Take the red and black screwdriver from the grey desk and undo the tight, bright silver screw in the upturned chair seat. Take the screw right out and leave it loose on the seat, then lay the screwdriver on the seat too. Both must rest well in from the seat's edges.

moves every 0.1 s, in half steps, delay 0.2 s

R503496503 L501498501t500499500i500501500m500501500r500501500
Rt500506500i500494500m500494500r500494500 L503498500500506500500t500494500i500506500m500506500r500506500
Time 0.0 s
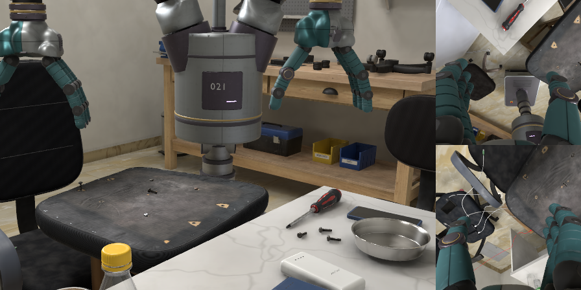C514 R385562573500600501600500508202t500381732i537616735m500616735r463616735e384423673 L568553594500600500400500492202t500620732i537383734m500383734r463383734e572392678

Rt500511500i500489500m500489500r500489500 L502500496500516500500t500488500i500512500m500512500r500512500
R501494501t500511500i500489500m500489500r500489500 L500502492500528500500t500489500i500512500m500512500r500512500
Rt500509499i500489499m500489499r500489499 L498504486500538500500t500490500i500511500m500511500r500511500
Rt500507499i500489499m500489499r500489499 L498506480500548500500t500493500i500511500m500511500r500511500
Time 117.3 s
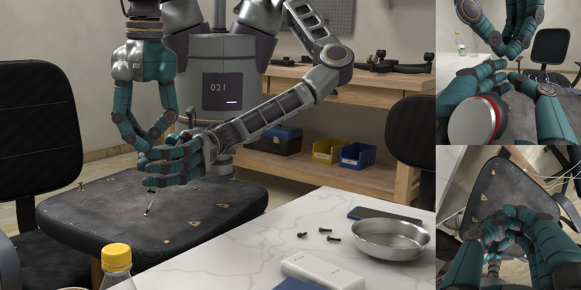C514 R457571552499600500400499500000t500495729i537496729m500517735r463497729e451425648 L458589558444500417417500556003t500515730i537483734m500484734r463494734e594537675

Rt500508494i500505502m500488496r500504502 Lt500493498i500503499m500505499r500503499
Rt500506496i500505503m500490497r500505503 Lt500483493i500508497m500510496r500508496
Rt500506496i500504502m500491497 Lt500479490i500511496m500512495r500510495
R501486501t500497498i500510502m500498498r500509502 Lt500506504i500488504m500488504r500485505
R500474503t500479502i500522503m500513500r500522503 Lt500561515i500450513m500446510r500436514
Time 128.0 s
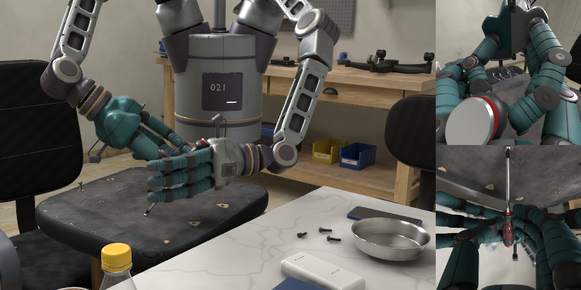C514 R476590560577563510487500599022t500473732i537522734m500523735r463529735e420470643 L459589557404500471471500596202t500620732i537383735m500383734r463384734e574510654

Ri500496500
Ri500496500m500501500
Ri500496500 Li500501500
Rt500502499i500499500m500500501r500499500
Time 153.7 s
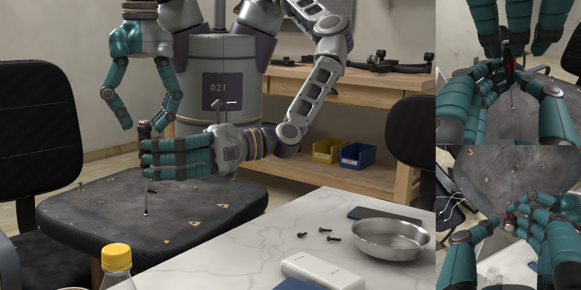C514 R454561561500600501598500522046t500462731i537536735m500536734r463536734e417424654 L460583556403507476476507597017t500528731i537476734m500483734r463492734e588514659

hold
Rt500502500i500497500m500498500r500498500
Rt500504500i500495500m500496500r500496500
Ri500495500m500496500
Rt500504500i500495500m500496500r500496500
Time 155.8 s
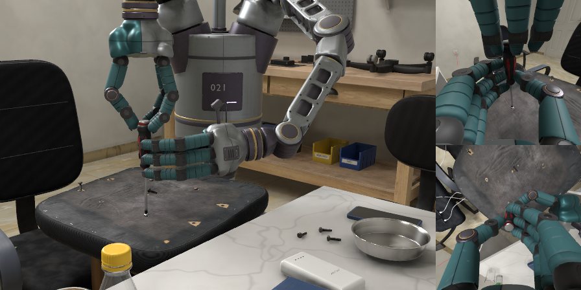C514 R454561561500600501598500522022t500476732i537511735m500526735r463521735e417424654 L460583556403508475476507597017t500528731i537476734m500483734r463492734e588514660

Rt500513495i500496498m500494498
hold
Rt500511496m500494498
Rr500492497
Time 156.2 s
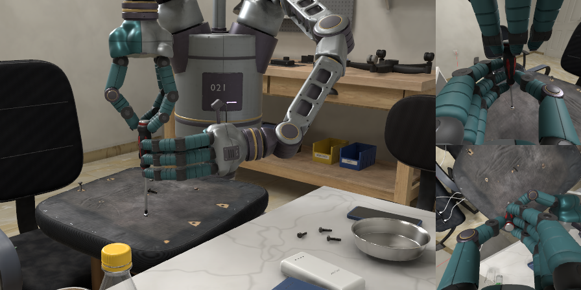C514 R454561561500600501598500522018t500479731i537507732m500525734r463520735e417424654 L461583556403508475476507597017t500528731i537476734m500483734r463492734e588514660

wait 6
R501498501499496501500
R501498501499490501500
R500500503500488500500
R500502503500490500500
R500502503500494500500
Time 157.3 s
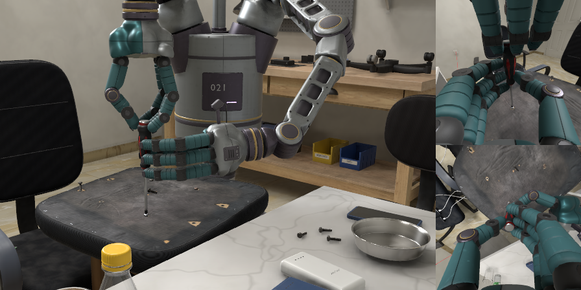C514 R454561561500600500596500527018t500479731i537507732m500525734r463519735e417424654 L461583556403507475476507597017t500528731i537476734m500483734r463492734e588514660

hold
hold
Lt500487495i500505499m500506498r500504498
Lt500490497i500503500m500504499r500503499
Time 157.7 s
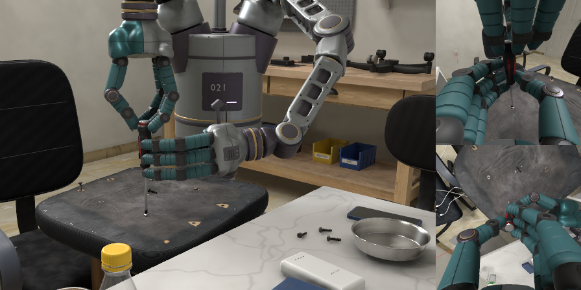C514 R454561561500600500595500530018t500479731i537507732m500525734r463519735e416424654 L461583556403507475476507597017t500529731i537476734m500483734r463492734e588514660

Lt500492497i500502500m500503499r500501499
Lt500494498i500502500m500502499r500501500
L500496503500500503500t500495498i500501500m500501500r500500501
L498498504501500504500t500496499
L498500504503500506500t500497499i500501500
L496500504504500507500t500498499r500501499
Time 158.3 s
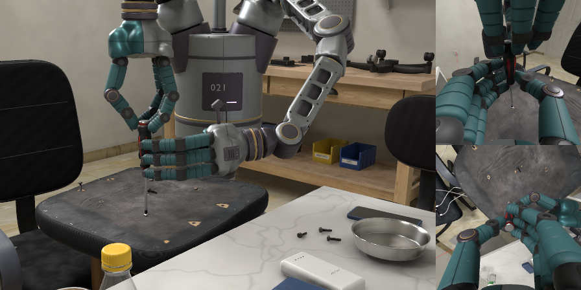C514 R454561561500600500595500530018t500479731i537507732m500525734r463520735e416424654 L461583556403506475475507597018t500529731i537475735m500482734r463491735e588515660

L494502505505500509500r500501499
L493504507505500509500m500501499
L494502508504500507500i500500499
L495500507t500499500
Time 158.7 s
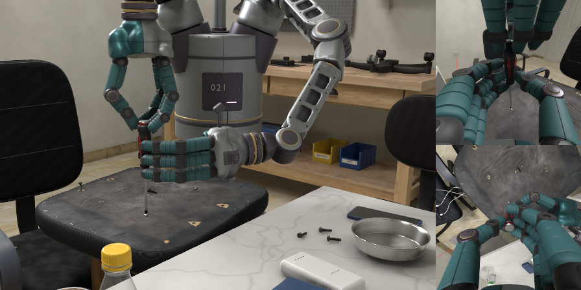C514 R454561561500600500595500531017t500479731i537507732m500525734r463520735e416424654 L460584557403502475475502597019t500529731i537476735m500482735r463488735e585519661

hold
L497498505501500501500m500502500
Li500501500
hold
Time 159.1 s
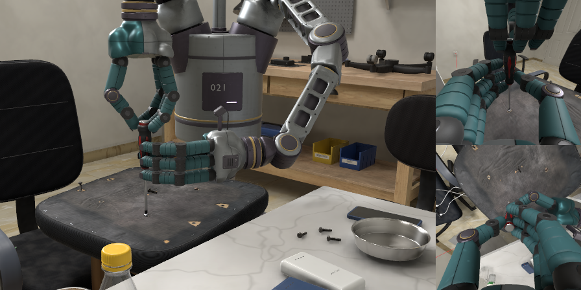C514 R454561561500600500595500531017t500479731i537507732m500525734r463520735e416424654 L460584557403500475475501597019t500528731i537475734m500481734r463487736e585520661

Lt500498499i500502500m500503499r500506498
Lt500490497i500506499m500507498r500511496
Lt500480492i500511496m500512495r500516493
Lt500475490i500513495m500515494r500518492
Lr500518492
Li500513496r500519492
Lm500515495
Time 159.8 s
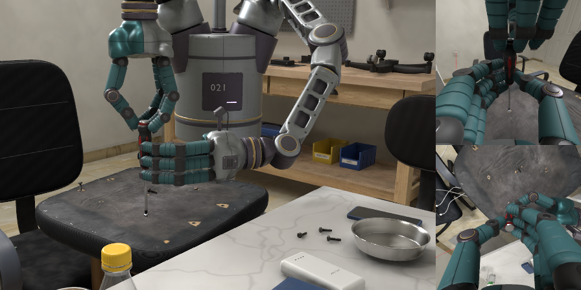C514 R454561561500600500595500531017t500479731i537507732m500525734r463520735e416424654 L460584557403500474474500597015t500526730i537478734m500483734r463489735e585520661

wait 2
L498498504t500481493i500510497m500512496r500515494
Lt500486495i500507498m500509497r500512495
Lt500491497i500504499m500506498r500510496
L498496504t500494498i500503499m500505498r500508497
Lt500496498i500502499m500504498r500507497
Lt500497499i500501500m500503499
Lt500498499r500506497
Lt500498500i500500501m500502500r500506498
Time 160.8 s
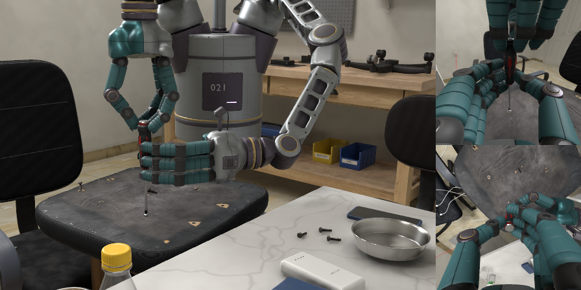C514 R454561561500600500595500531017t500479731i537507732m500525734r463520735e416424654 L460584556403500474474500597018t500528731i537477735m500482735r463488735e584520661

R504502502500500500500 Lt500499500r500505498
R501502501500486500500
R500502500500472500500e494528490 Li500500499m500502499
R499502499500466500500
R497502500500468500500
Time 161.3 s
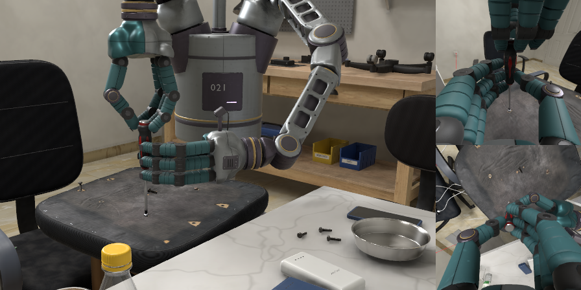C514 R454561560500600500591500542017t500479731i537507732m500525734r463520735e415425654 L460584556403500474474500597018t500529731i537477735m500482735r463488735e584520661

R499502501500480500500
hold
Lt500498499
Rt500509497m500494498r500490497 Lm500501500
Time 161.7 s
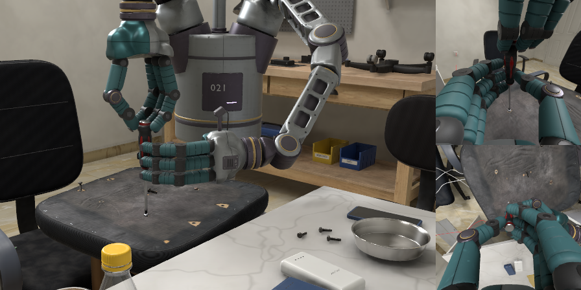C514 R453561560500600500583500556017t500480731i537507732m500525734r463520735e413427654 L460584556403500474474500597019t500529732i537476734m500482734r463489735e585520661

R501502501501500501500
R501502501501492501500
R500502500500484500500
R500502500500480500500
R499502501500480500500
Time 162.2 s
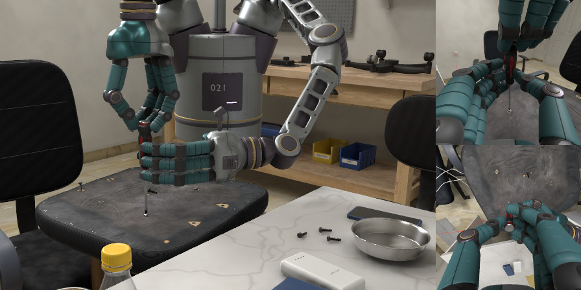C514 R453561560500600500580500560017t500479731i537507732m500525734r463520735e413427654 L460585556403500474474500597020t500530732i537476734m500482735r463489735e585520661

R500502500500488500500 L498496504
hold
hold
R501502504 L497496505
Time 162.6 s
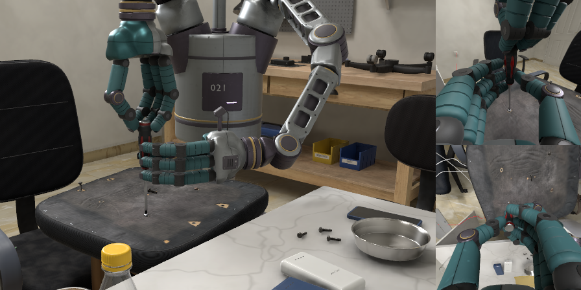C514 R453561559500600500572500569017t500480731i537507732m500525734r463519735e413428654 L460585556403500474474500597020t500530732i537476734m500482735r463489735e584520661

Lt500496499i500501500m500503499r500506498
Lt500487496i500505499m500507498r500510496
Lt500478491i500511496m500512495r500515493
Lt500473488i500514495m500515494r500518492
Lr500518492
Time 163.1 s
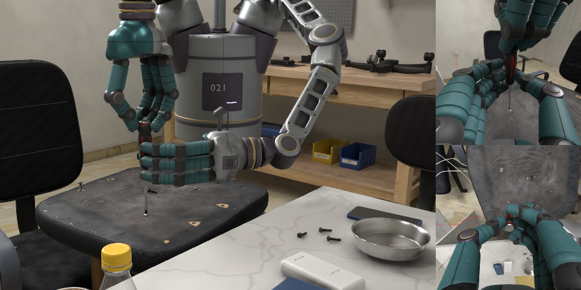C514 R453561560500600500573500569017t500480731i537507732m500525734r463519735e413428654 L460585556403500474474500597016t500527731i537478734m500483734r463489735e584520661

Lt500474489
Lr500519492
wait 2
R500506500500490500500t500516494i500496499m500490497r500487496 L500500506501496501500
R500510500500482500500t500523489i500493496m500486495r500483493 L498504507501490501500
R499510501501480501500i500493497 L498506507500488500500
R499512501501480501500t500523490m500485495 L500506508500490500500
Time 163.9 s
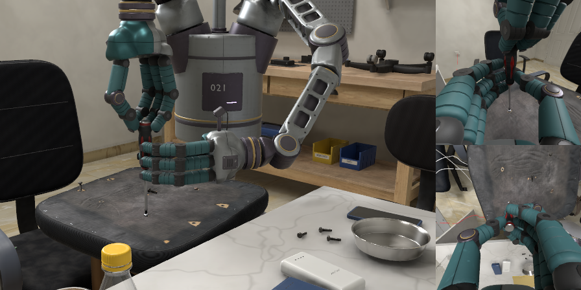C514 R452561559500600500567500574015t500481731i537502730m500525734r463519734e412429654 L460585556405500470470500595016t500527731i537478734m500483734r463489735e587521662

R501512501500486500500t500522490 L500506506501494501500
hold
R500510503500498503500
hold
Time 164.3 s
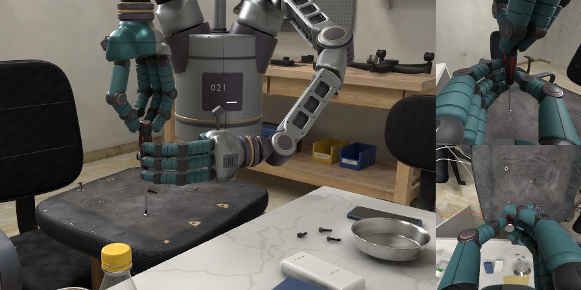C514 R452561559501600500562499579015t500482730i537500729m500525734r463519734e411430654 L460585557406500466466500594016t500527731i537478734m500483734r463489735e591523665

hold
R499516501501488501500 L497510505500494500500
R499522501501478501500 L497512508500488500500
R499524501501474501500t500523489m500486496r500484495 L497514508501486499500
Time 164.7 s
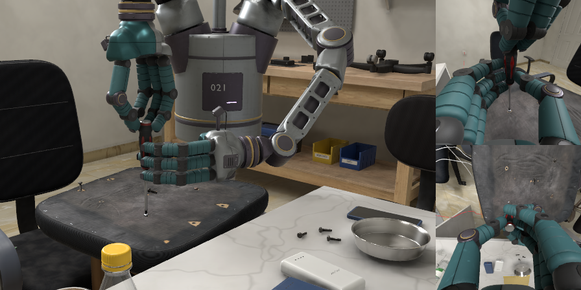C514 R452561559500600500560500580015t500482730i537500729m500525734r463519734e412430654 L460585557407499464464500593016t500527731i537478734m500483734r463490735e592524665

R499524501500474503500 L497514508501488499500
R499524501500482503500 L497514505500492500500r500516493
hold
hold
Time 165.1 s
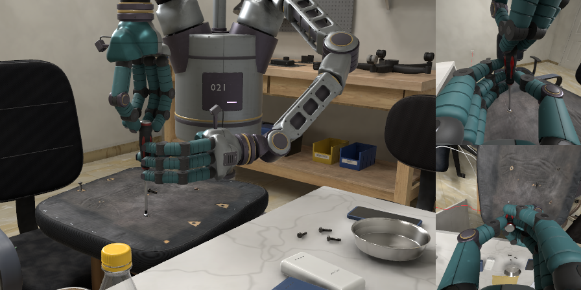C514 R452561558501600500548500587014t500482730i537500729m500525734r463519734e411431653 L460585557410500456456501590016t500527731i537478734m500483734r463490735e597528670

R497528503501484504500 L497516505501496499500
R496530501501474504500 L495518507501490499500
R497532503501472504500 L494518508501486499500
R496532501501472504500 L495520507501486499500
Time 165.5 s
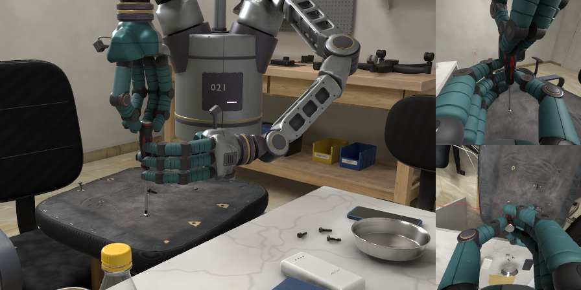C514 R452562558501600500541499591014t500483729i537500729m500525734r463519734e411432653 L460585557413499451451500587016t500527731i537478734m500483734r463489735e598531673

R499532501501478504500
L497520505
R498532504
hold
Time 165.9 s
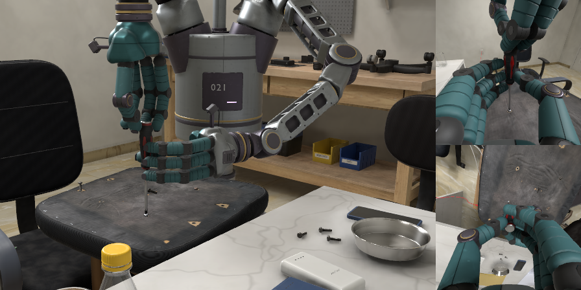C514 R452562558502600500534499594014t500483729i537500729m500525734r463519734e410434653 L460585557415499447447500585016t500527731i537478734m500483734r463489735e600537677

R497532505500488506500
R497536503500480506500 L494520505501494499500
R496540501501472504500 L494522508501488499500
R497542503501468504500 L494524508501486499500
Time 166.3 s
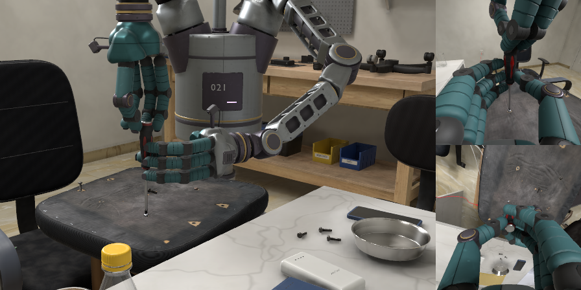C514 R452562557502600500530499595014t500483729i537500729m500526734r463519734e410434653 L460585557417499444444500583016t500527731i537478734m500483734r463489735e600539679

R497544503500468506500 L494524508500488497500
R497544503501474507500
L496524504501498499500
R497542503
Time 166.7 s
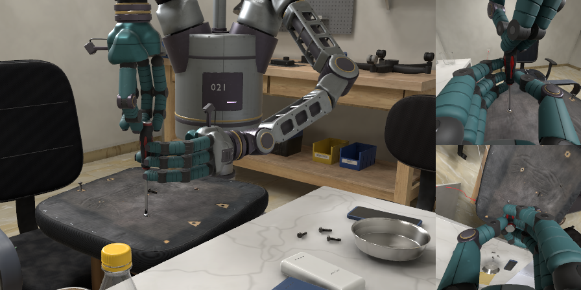C514 R452562557503600501519499598014t500484728i537500729m500526734r463520734e410436652 L460585558421499439439501579016t500527731i537477734m500483734r463489735e600548687

hold
R497542505498488507500
R496544504498480507500 L494524505503494497500e492514509
R496548504500470508500 L493524507503488497500e488526519
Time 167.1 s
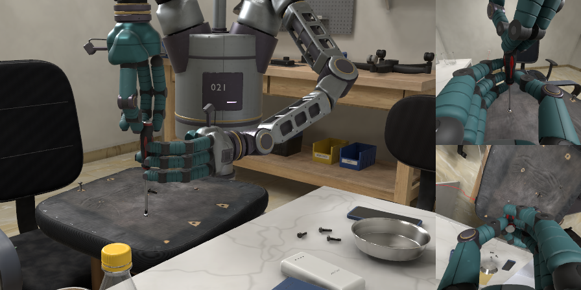C514 R452562557503600501518499598014t500485728i537500729m500526734r463520734e410436652 L460585558421498439439500579016t500527731i537477734m500483734r463489735e599549687

R497548503501466507500e506536486 L493524507500486497500e489524518
R497550503501466507500 L493526507500488497500e491514508
R494550503498472507500 L491528505503492497500e493506501
Le495502497
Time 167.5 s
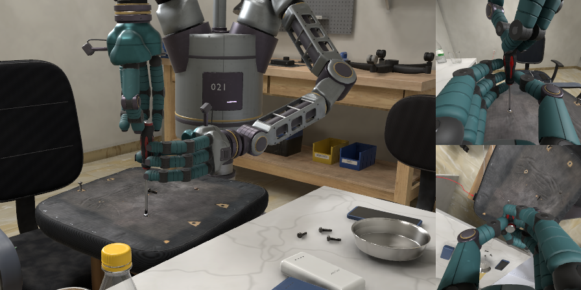C514 R452562556503600502504498600013t500485727i537500729m500527735r463521733e409439651 L460585558427498432432500573016t500527731i537477734m500482734r463489735e599552690

hold
hold
R496552504500476508500 L491526505501496499500e493496493
R497554503500468508500 L493530507503490497500e493496493
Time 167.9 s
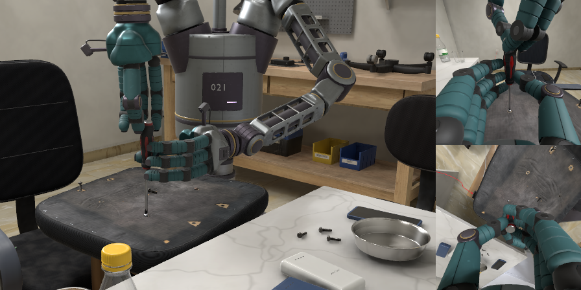C514 R452562556503600501502499600013t500485727i537500729m500527735r463521734e409439652 L460585558428498430430500572016t500527731i537477734m500482734r463489735e599552690

R496554504500470508500 Le493500495
hold
R496552504497484508500
hold
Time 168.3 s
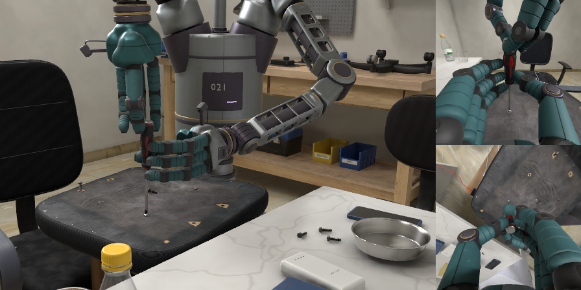C514 R453562556503600502493498600012t500487726i537500729m500527735r463523734e409440651 L460585558432498427427500568016t500527730i537477734m500482735r463489735e599552690

R494552505
L493530504502500496500e492504500
R496556504497476508500 L491530505502494496500e489506499
R494558503497468508500 L491532505503490497500e487506498
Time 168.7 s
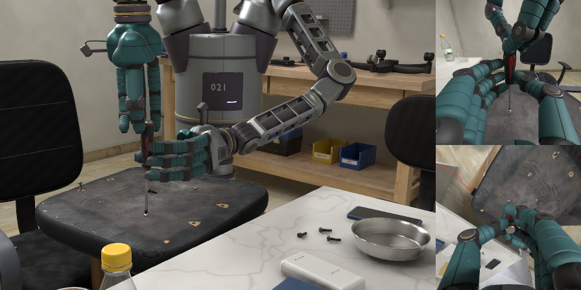C514 R453562556503600502494498600012t500487726i537500729m500527735r463523734e409440651 L460585558432498427427500568016t500527730i537477734m500482735r463489735e599552689

R494558503500470508500 Le489508499
hold
R496558504 L493532501504500496500
hold
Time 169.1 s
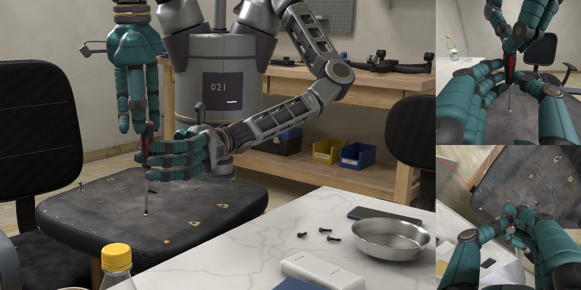C514 R453563555504600503486497599011t500487726i537500729m500527735r463523734e410442650 L460585558436497423423500564016t500526730i537477735m500482735r463489735e598552689

hold
R494560505497472508500 L491532502503496497500e489500494
R496562504497464508500 L491534505503490497500e485500492
R496562504497468508500 Le488502495
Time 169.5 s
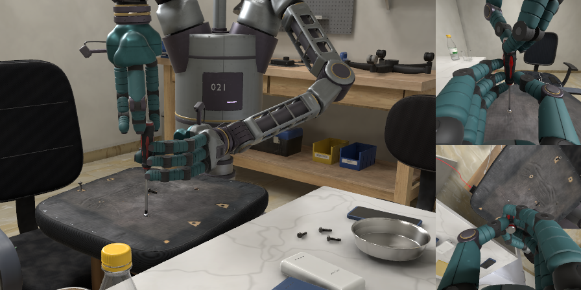C514 R453563555503600503483498599011t500487726i537500729m500527735r463523734e410442650 L460585559437498422422500563016t500526730i537477734m500482735r463489735e598552689

R494560505t500516495
hold
hold
R493558507495490510500 L494532500502506496500e499488487
R493556507495496510500 L494532500502512496500e506470473
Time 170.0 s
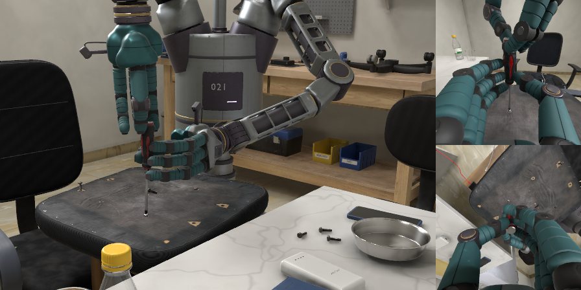C514 R453563555504600503478497597010t500489725i537500729m500526735r463525735e410443650 L460585559440498420420500560016t500526730i537477735m500482735r463489735e597552689

R493556507495500510500 L496532498504516496500e509458465
R494554508497500508500 L496532498504516496500e508456464
R493554507497494508500 L494532500504512496500e500472476
R493554507 Le495492491
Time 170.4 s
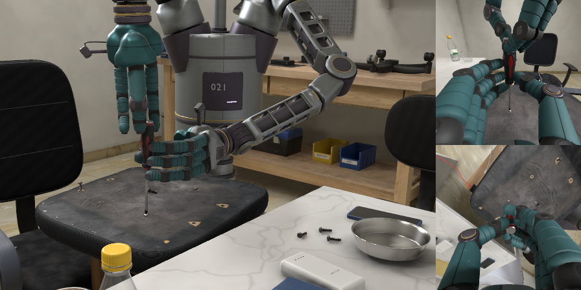C514 R453563555503600503487498599010t500489726i537500729m500526735r463525735e410441650 L460585559434497425425500566016t500526730i537477735m500482735r463489735e600543682

hold
L493532501503500495500
hold
hold
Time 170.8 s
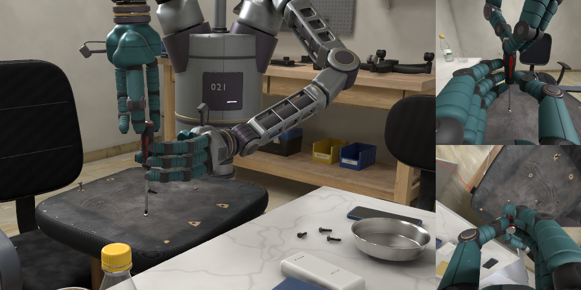C514 R453563556504600503490498599010t500489726i537500729m500526735r463525735e409441651 L460585559431497427427500569016t500526730i537477734m500482735r463489735e600542681

R495548507497494508500 L494530500503508497500
R495542507495504510500 L496528498504516496500
R497536508497508511500 L496526496503518495500
R495532510498508510500 L496524498503518495500
